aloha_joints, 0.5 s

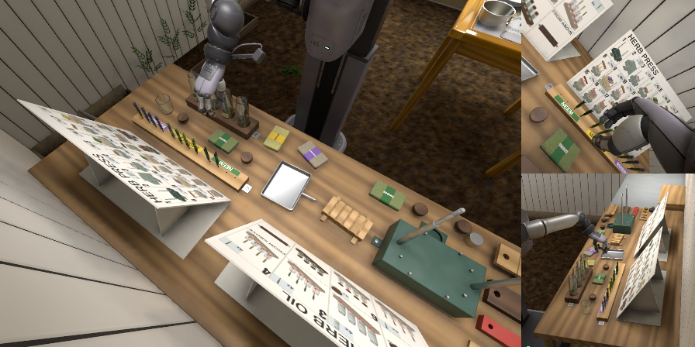R joints 126 39 65 101 85 65 -117, 553 -80 171, -1 0 -100, 100 0 -1, 20, tips 12 23 105, 20 56 105, 6 56 105, -8 34 55. Torso joints 659. Base. Camera 863 277 652, -40 -28 -87, -58 82 0
[2.206, 0.677, 1.135, 1.755, 1.484, 1.142, -2.044, 0.25, 0.012, 0.023, 0.105, 0.020, 0.056, 0.105, 0.006, 0.056, 0.105, -0.008, 0.034, 0.055, 0.659, 0.000, 0.000, 0.000]

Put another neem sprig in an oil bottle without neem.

[2.041, 0.413, 1.138, 1.368, 1.502, 1.046, -2.131, 0.26, 0.012, 0.022, 0.105, 0.020, 0.056, 0.105, 0.006, 0.056, 0.105, -0.008, 0.034, 0.055, 0.659, 0.000, 0.000, 0.000]
